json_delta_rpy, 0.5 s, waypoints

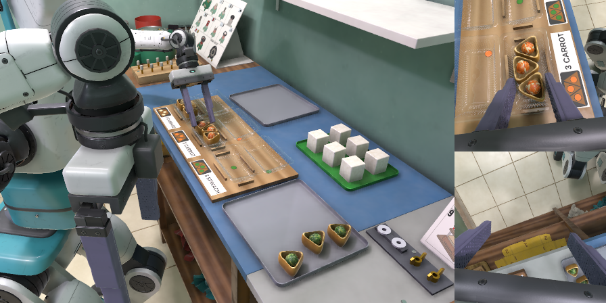R 342 -376 262, 0 0 -100, 0 100 0, 128. L 318 334 53, 29 -53 -80, -87 -49 0, 49. Base. Camera 485 -688 616, -8 83 -55, 100 8 -1

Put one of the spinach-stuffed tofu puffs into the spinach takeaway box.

{"left": {"position": {"x": 50.3, "y": -34.1, "z": 45.1}, "rotation": {"roll": 0.1, "pitch": -0.1, "yaw": 6.2}}}
